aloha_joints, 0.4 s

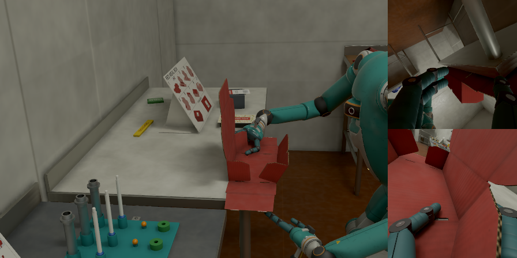R joints 43 42 -27 92 107 -38 -1, 556 -54 825, 36 90 -25, 87 -24 42, 47, tips 0 -29 145, 12 39 147, -12 32 146. L joints 8 53 -10 77 -30 70 -61, 380 316 726, 38 -92 -10, 80 28 53, 80, tips 0 83 142, 12 -15 147, -12 -15 147. Torso joints 423. Base. Camera 436 1627 1548, 17 -92 -35, -99 -16 -5
[0.144, 0.925, -0.175, 1.341, -0.523, 1.214, -1.069, 0.64, 0.000, 0.083, 0.142, 0.012, -0.015, 0.147, -0.012, -0.015, 0.147, 0.758, 0.724, -0.476, 1.609, 1.872, -0.657, -0.017, 0.37, 0.000, -0.029, 0.145, 0.012, 0.039, 0.147, -0.012, 0.032, 0.146, 0.423, 0.000, 0.000, 0.000]

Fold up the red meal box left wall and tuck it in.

[0.124, 0.878, -0.017, 1.425, -0.679, 1.271, -0.922, 0.63, 0.000, 0.083, 0.142, 0.012, -0.014, 0.147, -0.012, -0.014, 0.147, 0.742, 0.714, -0.472, 1.592, 1.860, -0.651, -0.070, 0.40, 0.000, -0.035, 0.146, 0.012, 0.034, 0.147, -0.012, 0.031, 0.146, 0.421, 0.000, 0.000, 0.000]
